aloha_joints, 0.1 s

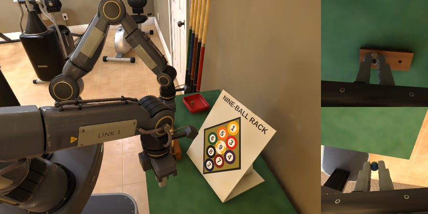R joints 22 22 41 105 -36 68 -168, 421 -191 205, 0 0 -100, 38 -92 0, 12. L joints 8 39 1 105 -34 39 28, 454 250 36, 0 0 -100, 12 -99 0, 11. Torso joints 515. Base. Camera 453 -548 732, -3 78 -62, 100 -1 -7
[0.135, 0.677, 0.018, 1.836, -0.597, 0.676, 0.483, 0.10, 0.389, 0.390, 0.713, 1.840, -0.637, 1.193, -2.939, 0.11, 0.515, 0.000, 0.000, 0.000]

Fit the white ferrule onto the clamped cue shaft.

[0.133, 0.665, 0.021, 1.839, -0.593, 0.686, 0.481, 0.00, 0.389, 0.390, 0.713, 1.840, -0.637, 1.193, -2.939, 0.00, 0.515, 0.000, 0.000, 0.000]
